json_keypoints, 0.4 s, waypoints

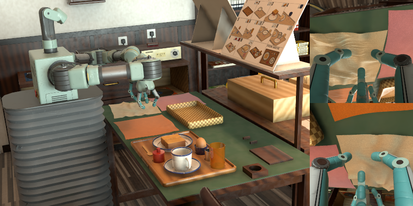R 479 -16 43, 14 17 -97, -76 65 0, 46, tips 0 -31 147, 27 16 146, -27 16 147. L 489 126 43, 8 -21 -98, 93 37 -1, 46, tips 0 31 146, 27 -16 146, -27 -15 147. Base. Camera -201 -2000 702, 32 90 -30, 93 -36 -6
{"right": {"points": [461.7, -37.2, 160.3, 503.9, -37.9, 43.2, 453.4, 5.2, 43.5], "thumb": [0.0, -30.8, 146.7], "index": [27.3, 15.7, 146.5], "middle": [-27.1, 15.8, 146.5]}, "left": {"points": [480.2, 150.4, 159.5, 520.2, 137.9, 42.3, 458.7, 113.1, 42.7], "thumb": [0.0, 31.1, 146.4], "index": [27.1, -15.8, 146.3], "middle": [-26.9, -15.5, 146.8]}, "base": [0.0, 0.0, 0.000]}

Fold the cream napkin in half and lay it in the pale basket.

{"right": {"points": [427.0, -42.6, 157.2, 462.7, -36.8, 38.0, 411.2, 5.8, 43.5], "thumb": [0.0, -31.0, 146.8], "index": [27.8, 15.8, 146.6], "middle": [-27.4, 16.2, 146.4]}, "left": {"points": [448.2, 168.6, 156.7, 479.8, 152.5, 37.3, 417.7, 128.0, 42.9], "thumb": [0.0, 31.4, 146.4], "index": [27.5, -15.8, 146.1], "middle": [-27.1, -15.8, 146.5]}, "base": [0.0, 0.1, 0.000]}
